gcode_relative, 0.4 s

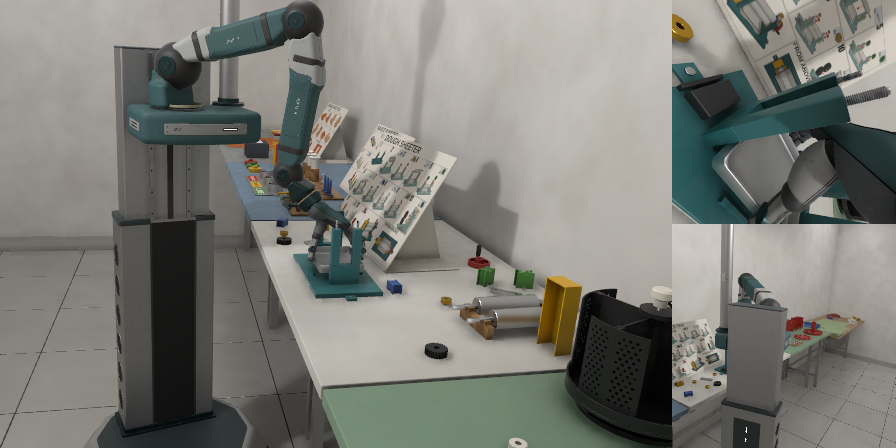R 371 308 900, 40 -10 -91, 27 96 1, 96, tips 15 -14 122, 21 110 122, 4 108 123. Base. Camera 1670 -422 1389, -84 47 -26, 47 88 6

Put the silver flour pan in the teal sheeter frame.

G91 G1 X0.2 Y-0.4 Z-13.8 A0.0 B0.0 C0.0 S92.5
